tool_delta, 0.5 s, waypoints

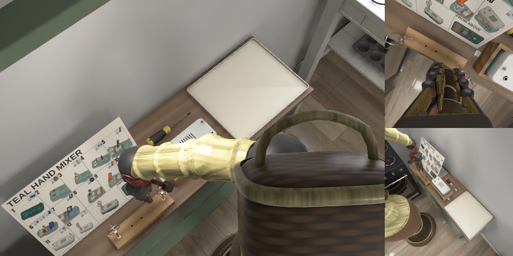R -146 1235 343, -1 100 1, 29 -1 96, 17. Base. Camera 1439, -1 91 41, 100 1 0

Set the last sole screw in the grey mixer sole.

R505485622501501432500 B500500500
